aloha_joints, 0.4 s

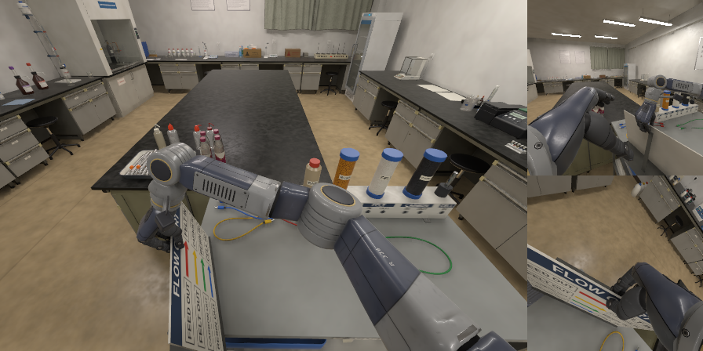R joints -22 86 -72 52 88 -83 -33, 406 226 257, 7 -25 -97, -26 93 -26, 1, tips 15 32 124, 22 49 125, 5 47 122, -13 47 122, -28 49 109. L joints 101 55 -17 91 120 -108 1, 262 443 451, 36 -71 -61, -87 0 -50, 96, tips 15 12 123, 21 -106 124, 4 -106 125, -13 -107 122, -28 -104 102. Torso joints 750. Base. Head 0 38. Camera 120 4 704, 79 0 -62, 1 -100 0
[1.754, 0.962, -0.298, 1.591, 2.095, -1.891, 0.012, 1.00, 0.015, 0.012, 0.123, 0.021, -0.106, 0.124, 0.004, -0.106, 0.125, -0.013, -0.107, 0.122, -0.028, -0.104, 0.102, -0.391, 1.503, -1.265, 0.912, 1.535, -1.440, -0.569, 0.01, 0.015, 0.032, 0.124, 0.022, 0.049, 0.125, 0.005, 0.047, 0.122, -0.013, 0.047, 0.122, -0.028, 0.049, 0.109, 0.750, 0.000, 0.000, 0.000, 0.005, 0.660]

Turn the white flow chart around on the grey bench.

[1.754, 0.962, -0.298, 1.591, 2.095, -1.891, 0.012, 1.00, 0.015, 0.012, 0.123, 0.021, -0.106, 0.124, 0.004, -0.106, 0.125, -0.013, -0.107, 0.122, -0.028, -0.104, 0.102, -0.443, 1.489, -1.270, 0.857, 1.518, -1.418, -0.578, 0.00, 0.019, 0.060, 0.112, 0.019, 0.029, 0.116, 0.005, 0.043, 0.120, -0.012, 0.045, 0.121, -0.027, 0.048, 0.109, 0.750, 0.000, 0.000, 0.000, 0.005, 0.660]
